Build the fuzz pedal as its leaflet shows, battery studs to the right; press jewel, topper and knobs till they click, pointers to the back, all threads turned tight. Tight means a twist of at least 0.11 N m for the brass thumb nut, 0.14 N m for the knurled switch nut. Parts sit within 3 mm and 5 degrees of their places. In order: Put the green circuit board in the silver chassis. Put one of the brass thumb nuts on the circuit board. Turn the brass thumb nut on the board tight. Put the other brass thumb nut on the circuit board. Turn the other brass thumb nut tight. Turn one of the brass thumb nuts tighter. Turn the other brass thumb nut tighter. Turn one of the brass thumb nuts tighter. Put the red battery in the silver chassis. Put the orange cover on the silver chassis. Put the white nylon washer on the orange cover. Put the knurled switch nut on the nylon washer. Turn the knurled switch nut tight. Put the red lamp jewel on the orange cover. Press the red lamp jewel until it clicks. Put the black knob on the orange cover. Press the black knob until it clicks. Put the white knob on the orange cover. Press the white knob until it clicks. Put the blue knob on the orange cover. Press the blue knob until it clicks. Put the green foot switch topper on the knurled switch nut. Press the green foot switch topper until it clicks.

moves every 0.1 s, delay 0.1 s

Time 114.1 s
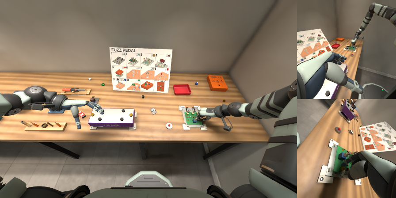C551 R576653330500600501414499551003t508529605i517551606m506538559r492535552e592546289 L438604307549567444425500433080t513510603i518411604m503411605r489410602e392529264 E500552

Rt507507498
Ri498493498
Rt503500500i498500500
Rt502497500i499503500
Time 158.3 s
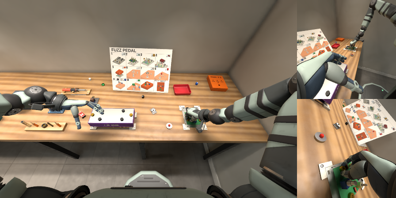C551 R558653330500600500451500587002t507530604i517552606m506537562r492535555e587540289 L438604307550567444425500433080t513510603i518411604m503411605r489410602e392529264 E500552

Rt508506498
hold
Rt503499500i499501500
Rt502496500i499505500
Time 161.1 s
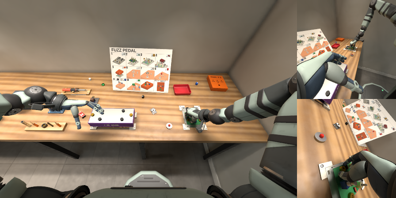C551 R558653330500600500451500587009t507525604i519556605m506537562r492535555e587540289 L438604307550567444425500433080t513510603i518411604m503411605r489410602e392529264 E500552

Rt493507500i506494500
Rt500507500i501494500
Rt505508500i496492499
Rt507508499i496492498
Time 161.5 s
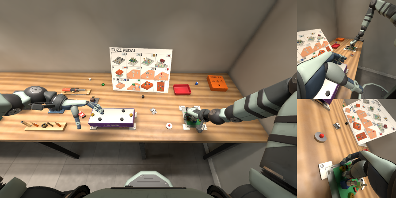C551 R558653330500600500451500587000t502533605i523549605m506537562r492535555e587540289 L438604307550567444425500433080t513510603i518411604m503411605r489410602e392529264 E500552

Rt507504500i497496499
hold
Rt507503499i497497498
Rt507504498i496497498
Rt508504498i495497498
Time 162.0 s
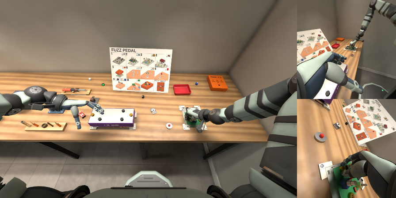C551 R558653330500600500451500587000t505531605i520550605m506537562r492535555e587540289 L438604307550567444425500433080t513510603i518411604m503411605r489410602e392529264 E500552

Rt508505498i495496498
Rt508505498i496495498
Rt508506498
Rt507507498i499494499
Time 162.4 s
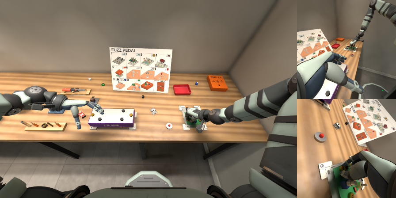C551 R559653330500600500451500587003t510529604i514552605m506537562r492535555e587540289 L438604307549567444425500433080t513510603i518411604m503411605r489410602e392529264 E500552

Rt504499500i499502500
Rt502496500i498505500
Rt501496500i500505500
Rt496497500i504503500
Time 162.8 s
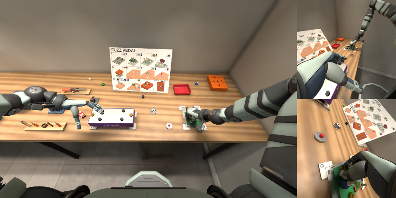C551 R558653330500600500451500587009t513526605i513557606m506537562r492535555e587540289 L438604307550567444425500433080t513510603i518411604m503411605r489410602e392529264 E500552

Rt491501500i509499500
Rt488505500i511495500
Rt491507500i508494500
Rt497507499i503494499
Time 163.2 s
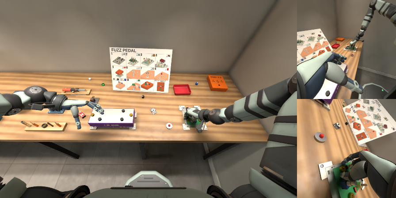C551 R558653330500600500451500587004t501528605i524553606m506537562r492535555e587540289 L438604307549567444425500433080t513510603i518411604m503411605r489410602e392529264 E500552

Rt503508499i497493499
Rt506508499i495492499
R500500499t507504500i496495499
hold
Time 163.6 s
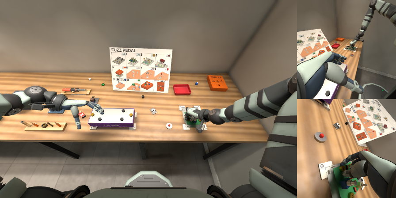C551 R558653330500600500451500587000t503532605i521549606m506537562r492535555e587540289 L438604307550567444425500433080t513510603i518411604m503411605r489410602e392529264 E500552

Rt507504499i498496498
Rt507504499i497497499
Rt508504498i496497498
Rt508504498i495496498
Rt509505498i496496498
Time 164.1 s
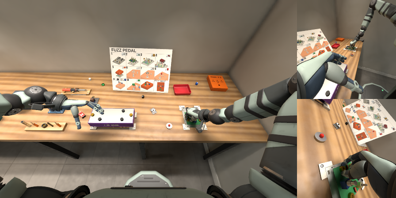C551 R558653330500600500451500587001t506530604i518551605m506537562r492535555e587540289 L438604307550567444425500433080t513510603i518411604m503411605r489410602e392529264 E500552

Ri496495498
Rt508507498
Rt504500500i498501500
Rt503497500i499504500
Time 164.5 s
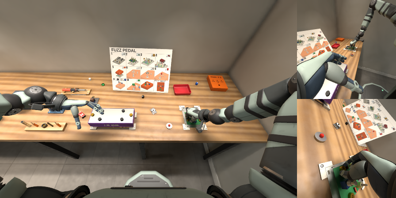C551 R558653330500600500451500587004t512529604i513553605m506537562r492535555e587540289 L438604307549567444425500433080t513510603i518411604m503411605r489410602e392529264 E500552

Rt502496500i499505500
Rt498497500i502503500
Rt493499500i507501500
Rt489503500i511497500
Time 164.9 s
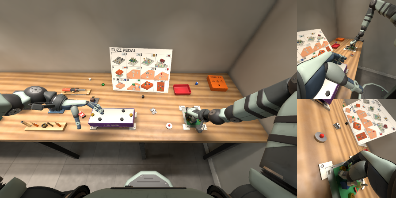C551 R558653330500600500451500587010t510525605i515557605m506537562r492535555e587540289 L438604307550567444425500433080t513510603i518411604m503411605r489410602e392529264 E500552

Rt489506500i510495500
Rt494507500i505494500
Rt501508499i500493499
Rt506508499i496492499
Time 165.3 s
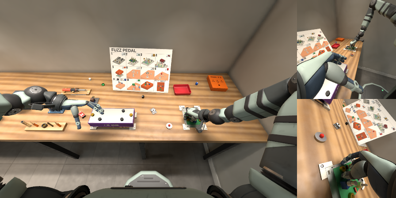C551 R558653330500600500451500587001t500530605i525552605m506537562r492535555e587540289 L438604307550567444425500433080t513510603i518411604m503411605r489410602e392529264 E500552

Rt507507499i496492499
Rt507504499i497496499
Ri497497498
Rt507504499i497497498
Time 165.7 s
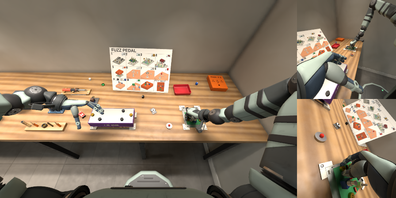C551 R558653330500600500451500587000t504532604i522548606m506537562r492535555e587540289 L438604307549567444425500433080t513510603i518411604m503411605r489410602e392529264 E500552

Rt507504499i496497499
Rt508504499i495497499
Rt509505498
Rt509506498i496495498
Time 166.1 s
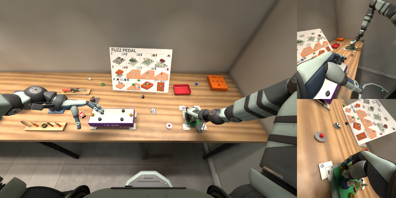C551 R558653330500600500451500587002t506530605i517551606m506537562r492535555e587540289 L438604307550567444425500433080t513510603i518411604m503411605r489410602e392529264 E500552

hold
Rt507507498
Rt503498500i499503500
Rt502495500i499505500
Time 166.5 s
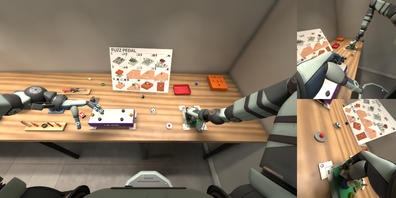C551 R558653330500600500451500587004t512529605i513553606m506537562r492535555e587540289 L438604307549567444425500433080t513510603i518411604m503411605r489410602e392529264 E500552

Rt500496500i500505500
Rt495498500i505502500
Rt490502500i509498500
Rt488505500i511495500
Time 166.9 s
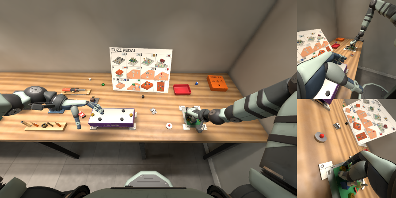C551 R558653330500600500451500587009t508525605i518557606m506537562r492535555e587540289 L438604307550567444425500433080t513510603i518411604m503411605r489410602e392529264 E500552

Rt492507500i507494500
Rt499507499i502494499
Rt505508499i497493499
Rt507508499i496492498
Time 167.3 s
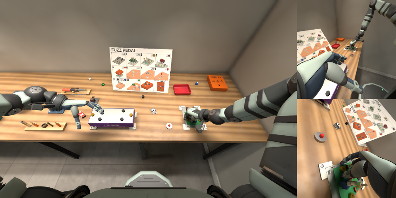C551 R558653330500600500451500587000t501532605i524550605m506537562r492535555e587540289 L438604307550567444425500433080t513510603i518411604m503411605r489410602e392529264 E500552

Rt506504500i496495499
Rt506504499
Rt507504499i497497499
Ri496497498
